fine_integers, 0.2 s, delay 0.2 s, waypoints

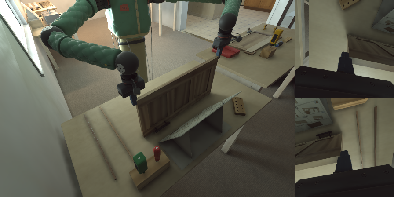R 937 -121 291, 1 -1 -100, 39 -92 1, 0. L 684 466 290, 0 1 -100, 40 -92 -1, 0. Base. Camera 1436 -133 782, -71 11 -69, 22 97 -7
93715,-12052,29093,30659,6212,119,0,68436,46558,29048,-30626,-6359,-48,0,0,0,0

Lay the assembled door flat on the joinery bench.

86163,-14568,27680,30780,6318,-55,44,61379,42880,27636,-30804,-6371,50,0,2,2,-4
